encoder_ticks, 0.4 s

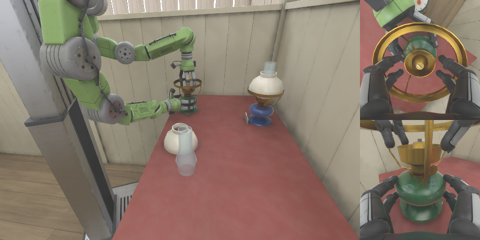R joints -51 -15 22 64 58 23 24, 467 162 863, 83 54 -17, 55 -84 0, 92, tips 18 -53 147, 18 56 147, -18 54 147, -18 -51 147. L joints -4 -22 80 48 50 -134 -32, 481 170 949, 0 0 -100, -7 100 0, 74, tips 19 45 147, 18 -45 146, -18 -45 146, -18 45 146. Torso joints 776. Base. Camera 195 -754 1277, 21 85 -49, 96 -27 -5
1462,1875,2296,2778,2714,2313,2326,92,18,-53,147,18,56,147,-18,54,147,-18,-51,147,2003,1792,2963,2592,2615,522,1679,74,19,45,147,18,-45,146,-18,-45,146,-18,45,146,776,0,0,2048

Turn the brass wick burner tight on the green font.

1463,1866,2309,2779,2728,2308,2312,77,18,-36,147,19,30,147,-17,29,146,-17,-26,145,2003,1778,3007,2550,2601,543,2211,75,19,45,147,18,-46,146,-18,-45,146,-18,45,146,773,0,0,2048
